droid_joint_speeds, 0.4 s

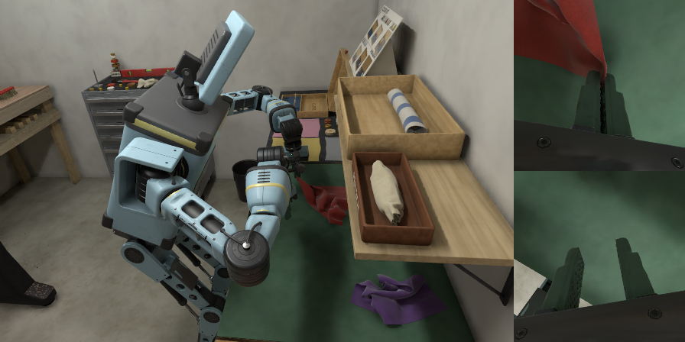R joints 99 39 -69 132 79 -99 42, 381 -120 158, 11 11 -99, 73 -68 0, 32. L joints 100 60 -87 127 72 -82 -26, 413 249 66, 10 -3 -99, -99 6 -10, 2. Torso joints 406. Base. Camera 463 -976 833, -15 84 -52, 99 13 -8

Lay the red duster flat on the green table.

[0.01, -0.03, -0.01, -0.01, 0.03, -0.04, 0.00, 0.73, -0.07, 0.09, -0.04, 0.11, 0.07, -0.10, 0.02, 1.00, 0.000, 0.000, 0.000, 0.000]
